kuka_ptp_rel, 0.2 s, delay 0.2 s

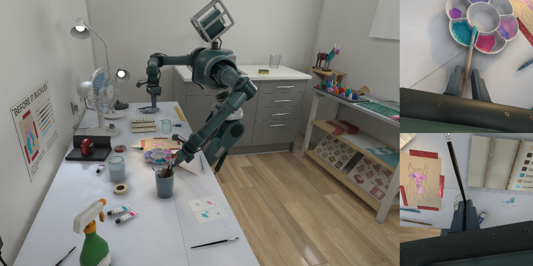R joints 88 8 -92 92 -91 88 -113, 408 46 178, 0 0 -100, 31 -95 0, 3. L joints 50 94 -96 92 148 -34 -96, 340 479 22, 39 -44 -81, -74 -67 1, 20. Torso joints 369. Base. Camera 499 1554 685, -22 -88 -42, -97 23 3

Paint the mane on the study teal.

R: GRIP(0.0)
L: GRIP(0.0)
